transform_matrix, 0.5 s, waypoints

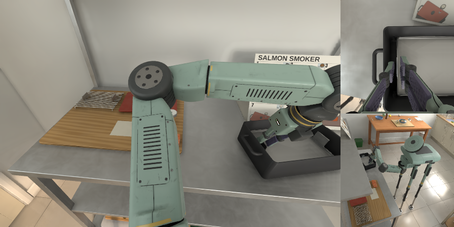R 607 -261 93, 35 8 -93, 21 -98 0, 13. Base. Head 6 38. Camera 242 9 457, 78 8 -62, 11 -99 0
matrix: 0.911 0.215 0.353 0.607 0.199 -0.977 0.081 -0.261 0.362 -0.003 -0.932 0.093; gripper: 0.013
base: 0.000 0.000 0.000
head: 0.106 0.664

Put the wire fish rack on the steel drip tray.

matrix: 0.912 0.206 0.353 0.629 0.192 -0.979 0.076 -0.203 0.362 -0.002 -0.932 0.157; gripper: 0.028
